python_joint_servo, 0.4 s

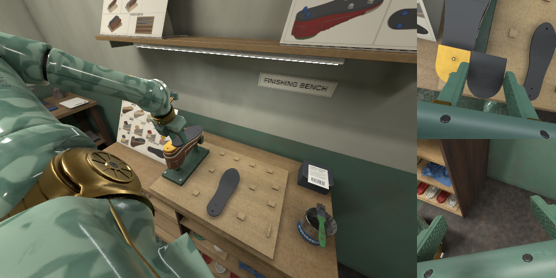R joints -45 49 28 106 125 -52 98, 310 -425 66, 60 53 -61, 77 -60 24, 110. L joints 41 124 -52 134 101 -57 -117, 306 497 266, 33 14 -93, 38 -92 0, 46. Torso joints 364. Base. Head 52 37. Camera 110 68 615, 49 62 -61, 78 -62 0
right.servo_j([-0.779, 0.850, 0.490, 1.853, 2.184, -0.912, 1.706])
right.gripper.move(0.110)
left.servo_j([0.722, 2.168, -0.915, 2.331, 1.765, -0.988, -2.034])
left.gripper.move(0.046)
torso.move(0.364)
base.move(0.000, 0.000, 0.000)
head.move(0.900, 0.653)

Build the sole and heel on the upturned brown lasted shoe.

right.servo_j([-0.779, 0.851, 0.489, 1.852, 2.183, -0.911, 1.707])
left.servo_j([0.820, 2.244, -1.185, 2.294, 1.704, -0.826, -2.255])
left.gripper.move(0.034)
